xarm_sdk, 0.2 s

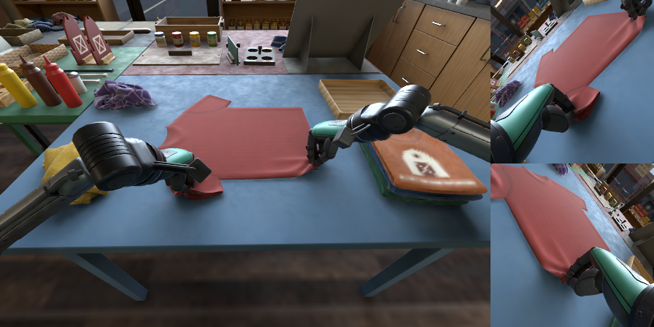R 571 -180 17, 1 -1 -100, 85 52 1, 0, tips 16 44 123, 19 58 126, 3 53 125, -12 48 122, -28 51 109. L 480 126 18, 0 0 -100, -98 18 0, 0, tips 10 -50 120, 18 -57 126, 3 -58 126, -12 -49 122, -28 -51 109. Base. Head 0 30. Camera 203 0 379, 70 0 -71, 0 -100 0
right.set_servo_cartesian([571.0, -179.7, 16.6, 179.7, 0.6, 121.6])
right.set_gripper_position(0)
right.move_thumb(16.2, 44.2, 122.5)
right.move_index(19.3, 57.9, 126.5)
right.move_middle(3.4, 53.5, 124.9)
right.move_ring(-12.4, 48.1, 121.8)
right.move_little(-27.9, 50.9, 109.0)
left.set_servo_cartesian([480.3, 126.1, 17.8, 179.9, -0.3, -100.2])
left.set_gripper_position(0)
left.move_thumb(10.0, -50.0, 119.5)
left.move_index(17.8, -57.1, 125.7)
left.move_middle(2.7, -57.8, 126.4)
left.move_ring(-12.3, -49.1, 121.7)
left.move_little(-27.9, -51.2, 109.4)
base.move(0.0, 0.0, 0.0)
head.move(0.0, 30.1)

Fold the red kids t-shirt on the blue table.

right.set_servo_cartesian([572.3, -179.7, 20.1, 179.7, 0.6, 119.1])
right.move_thumb(19.1, 72.1, 107.2)
right.move_index(19.9, 35.5, 117.1)
right.move_middle(4.3, 46.0, 121.1)
right.move_little(-27.8, 50.9, 109.0)
left.set_servo_cartesian([486.5, 127.0, 31.4, 179.9, -0.3, -99.7])
left.move_thumb(19.7, -70.7, 108.1)
left.move_index(20.0, -35.9, 116.5)
left.move_middle(4.7, -44.8, 120.4)
left.move_ring(-12.3, -49.0, 121.7)
head.move(-0.2, 30.1)
